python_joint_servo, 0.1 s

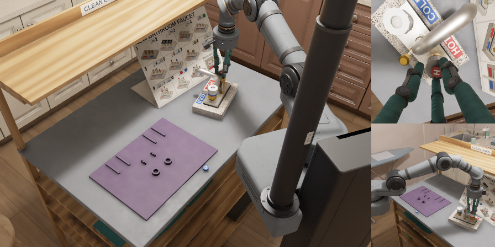R joints 13 -14 65 60 -17 65 21, 699 -18 122, 0 0 -100, 61 79 0, 33. Torso joints 893. Base. Camera -472 540 1072, 68 -23 -70, -32 -95 0
arm.servo_j([0.218, -0.248, 1.129, 1.048, -0.302, 1.131, 0.372])
arm.gripper.move(0.033)
torso.move(0.893)
base.move(0.000, 0.000, 0.000)

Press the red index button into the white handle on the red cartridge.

arm.gripper.move(0.040)
